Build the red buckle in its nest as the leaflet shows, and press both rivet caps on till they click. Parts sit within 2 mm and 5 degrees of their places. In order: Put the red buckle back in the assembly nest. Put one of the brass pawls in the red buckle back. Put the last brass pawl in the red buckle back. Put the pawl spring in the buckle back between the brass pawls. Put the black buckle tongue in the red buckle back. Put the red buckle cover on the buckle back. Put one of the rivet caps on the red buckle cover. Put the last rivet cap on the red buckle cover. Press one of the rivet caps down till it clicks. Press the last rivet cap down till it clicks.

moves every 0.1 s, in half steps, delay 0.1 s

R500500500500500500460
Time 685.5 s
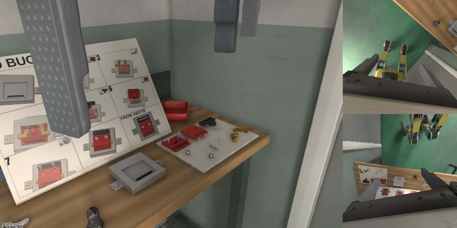C525 R522511331500600500456500410110e592474331 L482514268500600500544500590110e454471202

R500500502500502500460
R499500506500504500460
R495504517500514500460
R490510533500528500460
R486518548500542500484
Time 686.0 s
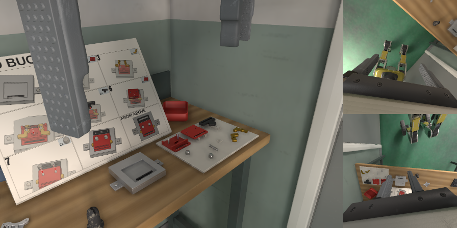C525 R521512333500600500449500414030e592474331 L482514268500600500544500590110e454471202

R483528562500552500500
R482540570500558500500e481490503
R482554572500560500500e477490506
R480568572502562500500
R479582574502562500500
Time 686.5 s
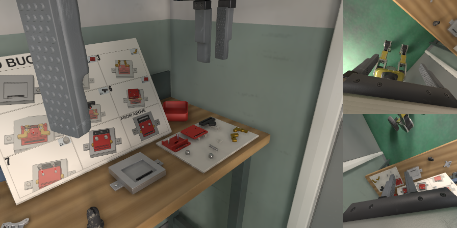C525 R517522350500600500414500450025e587472332 L482514268500600500544500590110e454471202

R479594574500560500500
R480604572500560502500e458510531
R480608572502562502500
R480610572502562500500
R479608574500560500500
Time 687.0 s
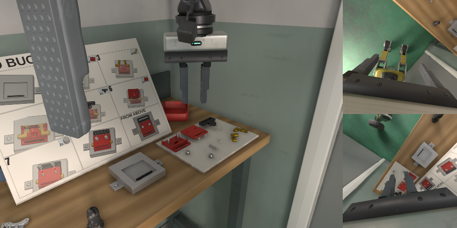C525 R511548370500600500400500504025e576474340 L482514268500600500544500590110e454471202

R479602574500560500500
R480592572502562502500
R480580572502562502500e436538532
R481566566502556502500
R482552556502546500500
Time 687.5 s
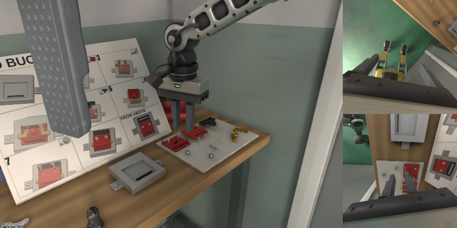C525 R507573389501600500418501557025e559484351 L482514268500600500544500590110e454471202

R487536540500534500500
R492524523500520502500
R494514509502508502500
R497508504
hold
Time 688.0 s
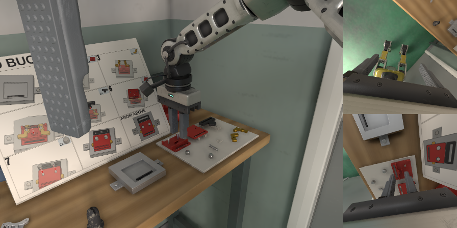C525 R504581397500600500433500574025e551491354 L482514268500600500544500590110e454471202

R500500500500500500500
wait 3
R498510498
R498520498
R498526498
R498524500
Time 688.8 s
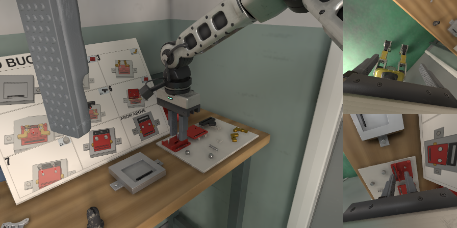C525 R504583397500600500432500574025e550492355 L482514268500600500544500590110e454471202

R498518500
R500512500
R500506500
hold
hold
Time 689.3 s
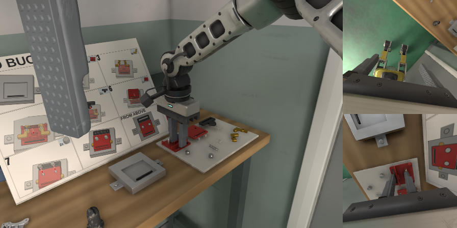C525 R504588397500600500432500574025e549494356 L482514268500600500544500590110e454471202

hold
R500500500500500500482
hold
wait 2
R500490500
R500474500
